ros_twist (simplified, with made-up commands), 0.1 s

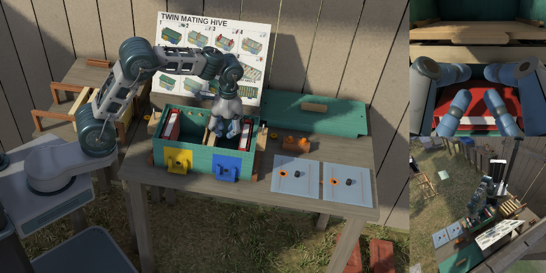R 616 -202 137, 0 0 -100, 100 -8 0, 29, tips 0 -24 158, 24 0 157, 0 24 157, -24 0 157. Base. Camera -160 -1023 1223, 45 54 -70, 78 -62 2

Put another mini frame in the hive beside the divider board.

twist: {linear: {x: 0.009, y: -0.005, z: 0.054}, angular: {x: 0.00, y: 0.00, z: 0.00}}
gripper: {position: 0.032}
thumb: {thumb_x: 0.000, thumb_y: -0.026, thumb_z: 0.002}
index: {index_x: 0.031, index_y: 0.000, index_z: 0.002}
middle: {middle_x: 0.000, middle_y: 0.028, middle_z: -0.001}
ring: {ring_x: -0.026, ring_y: 0.000, ring_z: -0.002}
cmd_vel: {linear: {x: 0.000, y: 0.000}, angular: {z: 0.00}}
